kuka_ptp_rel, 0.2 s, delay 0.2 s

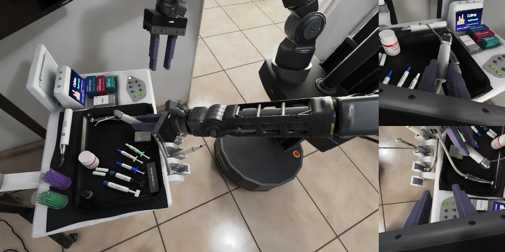R joints 20 29 30 77 -21 63 -92, 639 -196 951, 28 27 -92, 93 15 32, 40. L joints -2 53 17 82 -52 -1 6, 752 -79 850, 67 -54 -51, -67 -74 -10, 20. Torso joints 437. Camera 766 231 1364, -27 -41 -87, -91 40 10

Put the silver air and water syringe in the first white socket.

R: PTP_REL {A1 -5.15, A2 3.95, A3 -0.74, A4 -3.81, A5 -2.32, A6 0.52, A7 4.08}
L: PTP_REL {A1 12.11, A2 8.90, A3 17.76, A4 0.34, A5 0.92, A6 10.10, A7 -20.72}
L: GRIP(7.0)
